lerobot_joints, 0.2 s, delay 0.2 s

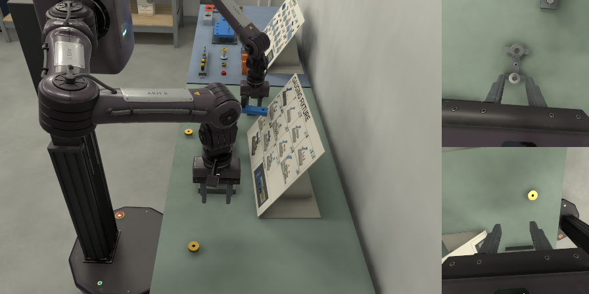R joints 86 77 -100 105 -77 -4 28, 412 -393 1043, 0 0 -100, -100 0 0, 50. L joints 82 28 -126 66 -51 8 43, 542 241 891, 0 0 -100, 100 0 0, 37. Torso joints 902. Base. Camera 421 -1049 1754, 0 77 -64, 100 2 3
{"right_j1.pos": 86.5, "right_j2.pos": 77.2, "right_j3.pos": -100.1, "right_j4.pos": 105.2, "right_j5.pos": -76.7, "right_j6.pos": -4.3, "right_j7.pos": 27.5, "right_grip.pos": 45, "left_j1.pos": 81.8, "left_j2.pos": 27.9, "left_j3.pos": -125.8, "left_j4.pos": 65.7, "left_j5.pos": -50.5, "left_j6.pos": 8.3, "left_j7.pos": 43.0, "left_grip.pos": 33, "t1.pos": 901.9, "forward.pos": 0.0, "left.pos": 0.0, "turn_left.pos": 0.0}

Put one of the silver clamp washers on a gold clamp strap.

{"right_j1.pos": 86.5, "right_j2.pos": 77.1, "right_j3.pos": -100.1, "right_j4.pos": 105.1, "right_j5.pos": -76.7, "right_j6.pos": -4.2, "right_j7.pos": 27.5, "right_grip.pos": 45, "left_j1.pos": 80.6, "left_j2.pos": 27.7, "left_j3.pos": -125.8, "left_j4.pos": 64.6, "left_j5.pos": -49.4, "left_j6.pos": 8.2, "left_j7.pos": 42.6, "left_grip.pos": 0, "t1.pos": 901.9, "forward.pos": -0.2, "left.pos": 0.1, "turn_left.pos": 0.0}
